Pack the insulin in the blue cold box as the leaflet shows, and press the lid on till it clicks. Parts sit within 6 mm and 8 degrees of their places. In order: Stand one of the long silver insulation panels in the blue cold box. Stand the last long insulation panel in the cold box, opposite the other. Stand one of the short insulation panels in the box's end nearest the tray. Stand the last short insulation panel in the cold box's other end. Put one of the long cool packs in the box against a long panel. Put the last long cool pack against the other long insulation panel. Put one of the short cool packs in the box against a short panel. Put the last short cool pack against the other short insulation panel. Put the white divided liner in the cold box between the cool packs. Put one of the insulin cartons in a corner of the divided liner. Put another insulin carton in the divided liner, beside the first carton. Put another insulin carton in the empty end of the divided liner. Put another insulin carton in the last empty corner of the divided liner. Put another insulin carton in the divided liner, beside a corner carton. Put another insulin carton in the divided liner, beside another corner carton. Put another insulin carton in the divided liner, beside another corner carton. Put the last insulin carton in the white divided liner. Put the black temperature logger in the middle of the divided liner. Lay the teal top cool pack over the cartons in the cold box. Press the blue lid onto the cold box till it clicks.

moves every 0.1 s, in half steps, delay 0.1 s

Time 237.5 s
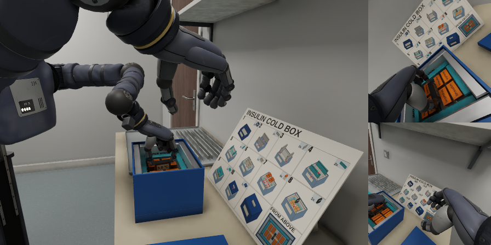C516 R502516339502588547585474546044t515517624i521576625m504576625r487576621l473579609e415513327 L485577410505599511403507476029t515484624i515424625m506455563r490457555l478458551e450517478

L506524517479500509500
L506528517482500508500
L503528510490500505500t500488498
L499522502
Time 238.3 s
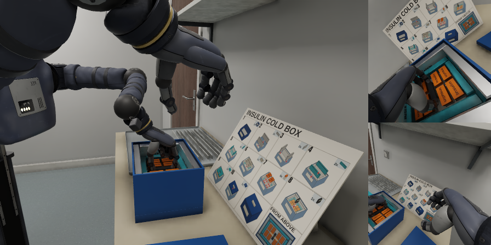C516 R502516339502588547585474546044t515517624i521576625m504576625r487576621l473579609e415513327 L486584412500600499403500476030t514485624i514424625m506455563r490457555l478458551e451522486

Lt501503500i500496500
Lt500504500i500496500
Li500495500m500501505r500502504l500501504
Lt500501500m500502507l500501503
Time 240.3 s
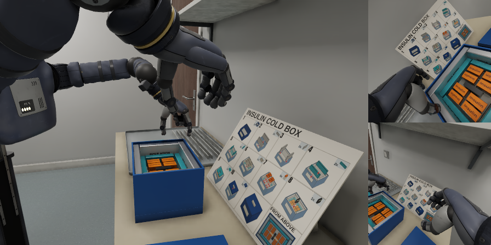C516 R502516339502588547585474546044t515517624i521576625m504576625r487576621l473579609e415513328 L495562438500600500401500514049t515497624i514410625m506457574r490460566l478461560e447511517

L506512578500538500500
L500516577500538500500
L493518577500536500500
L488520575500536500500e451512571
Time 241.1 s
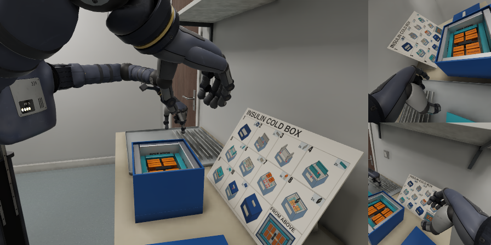C516 R502516339502588547585474546044t515517624i521576625m504576625r487576621l473579609e415513328 L492570472500600500424500565049t515497624i514410625m506457574r490460566l478461560e427518551

L459530568500538500500
L450534566500538500500
L445536564502538501500
L441540563502538501500
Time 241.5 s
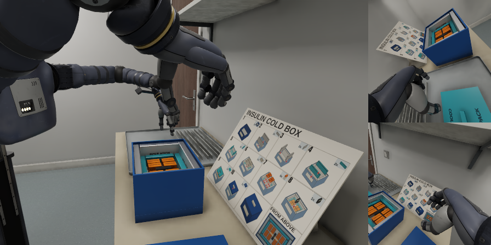C516 R502516339502588547585474546044t515517624i521576625m504576625r487576621l473579609e415513328 L482577487500600499445501584049t515497624i514410625m506457574r490460566l478461560e414522562

L437548561500536500500
L441554552500532500500
L451554539500526500500
L470544522499516502500
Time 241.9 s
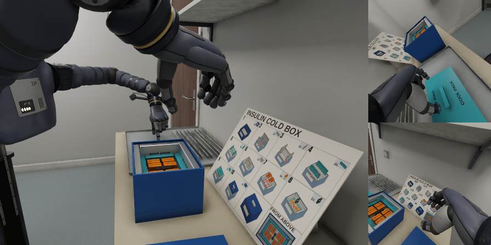C516 R502516339502588547585474546044t515517624i521576625m504576625r487576621l473579609e415513328 L467589500501600499470501595049t515497624i514410625m506457574r490460566l478461560e400525569

L487530510
L497514503502502501500
L500504500
hold
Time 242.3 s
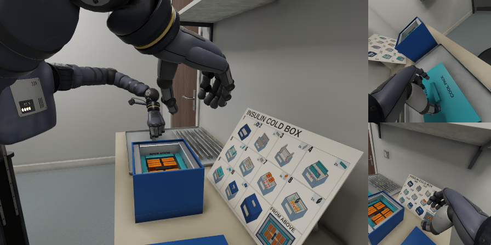C516 R503516339502588547585474546044t515517624i521576625m504576625r487576621l473579609e415513328 L466594501500600500473500596049t515497624i514410625m506457574r490460566l478461560e399526569

hold
hold
L503512499
L503524497t500496500i500504500
L501526498t501495500i501506500
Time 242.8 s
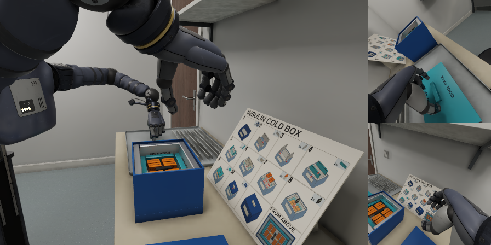C516 R502516339502588547585474546044t515517624i521576625m504576625r487576621l473579609e415513327 L466595501500600500473500596049t515497624i514410625m506457574r490460566l478461560e400526569

L500524500t500497500i500503500
L500514500t500494500i500506500
Lt500499500i500499500e502492501
hold
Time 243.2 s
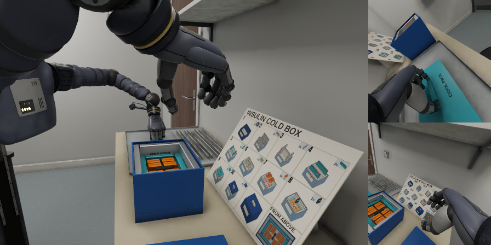C516 R502516339502588547585474546044t515517624i521576625m504576625r487576621l473579609e415513327 L466599501500600500473500596042t515492624i515415625m506457574r490460566l478461560e401528569

Lt500497500i500505500
Lt500496500i500506500
hold
hold
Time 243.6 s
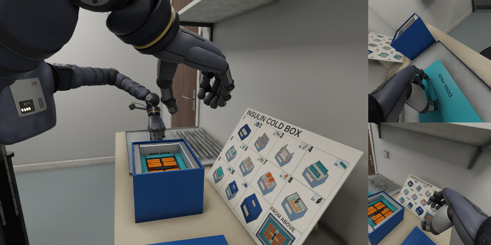C516 R502516339502588547585474546044t515517624i521576625m504576625r487576621l473579609e415513328 L466599501500600500473500596038t515490624i515418625m506457574r490460566l478461560e402527569

Lt500489499i501511499m500500498r500500498l501499498
Lt501481498i502519498m500500497r500500497
L500496500t501479497i502521497m500500497l501499497
L503476499t501479497i502522497m500500497r500500497
L506450496m500500497r500500497l501500498
L513426488m500500497l500500498
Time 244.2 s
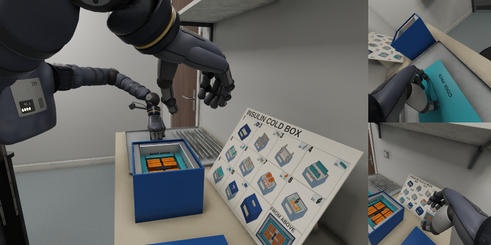C516 R503516339502588547585474546044t515517624i521576625m504576625r487576621l473579609e415513328 L466598501500600500473500596035t515489624i515419625m506456571r490460563l479460557e401526569

L523410479t502479497m500500497r500500497l500500498
L537408467500502500500
L548416459m500500497r500499497l500499498
L556428449
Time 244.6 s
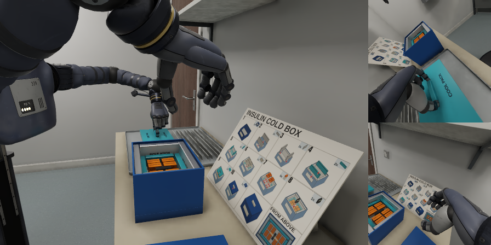C516 R502516339502588547585474546044t515517624i521576625m504576625r487576621l473579609e415513328 L471580497500600500473500596036t515489624i515420625m506456567r490460560l479460554e405524567

L560434440m500500497r500499498l500499498e573482456
L558442428e572478447
L555450421501502498500e573480440
L551458415m500499499r500499499l500499499e568484436
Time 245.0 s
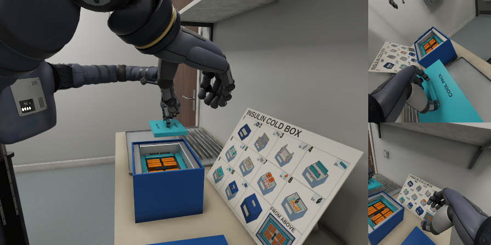C516 R503516339502588547585474546044t515517624i521576625m504576625r487576621l473579609e415513327 L485566483500600500474500597036t515489624i515420625m506456564r490459557l478459552e420520557

L544462410e563480432
L533468405e557482430
L524472400500502500500r499499499e553482426
L513476396e546482426
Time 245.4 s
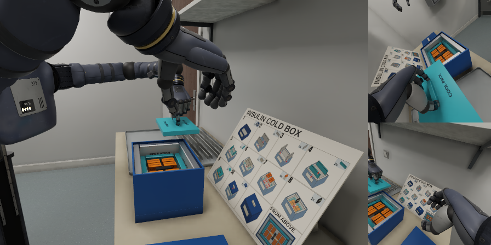C516 R503516339502588547585474546044t515517624i521576625m504576625r487576621l473579609e415513327 L495558464500600500475500597036t515489624i515420625m506455563r490458557l478458551e435516542

L500480395e538482429
L488484394e529486436
L480486398499502497500e524486439
L471492398e522486438
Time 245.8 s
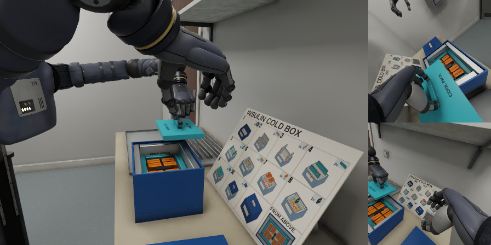C516 R503517339502588547585474546044t515517624i521576625m504576625r487576621l473579609e415513327 L496555440499600501476499597036t515489624i515420625m506455563r489458556l478458551e444513526

L463502402e520492439
L461516414e513494449
L464526432
L479526462
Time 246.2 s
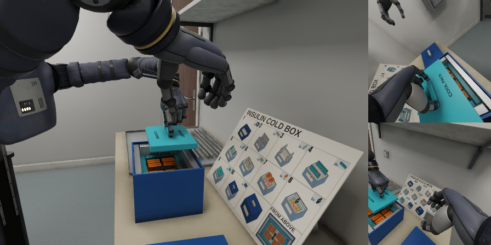C516 R503517339502588547585474546044t515517624i521576625m504576625r487576621l473579609e415513328 L488556419500600500477500597036t515489624i515419625m506455563r489458556l478458551e448511513

L491520486
L496510499
hold
hold
